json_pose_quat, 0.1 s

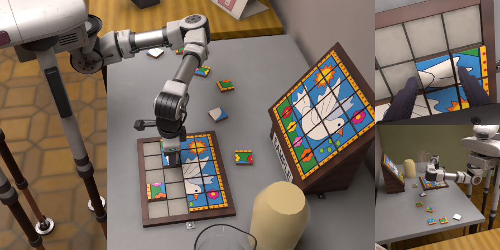R 360 -393 46, 3 10 -99, 30 95 11, 59. Base. Camera 89 -1083 960, 29 62 -73, 90 -43 -1
{"arm": {"position": [0.360, -0.393, 0.046], "rotation": [0.009, 0.151, 0.987, 0.054], "gripper": 0.059}, "base": [0.000, 0.000, 0.000]}

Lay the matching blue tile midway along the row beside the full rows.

{"arm": {"position": [0.371, -0.376, 0.057], "rotation": [0.008, 0.108, 0.992, 0.058]}}
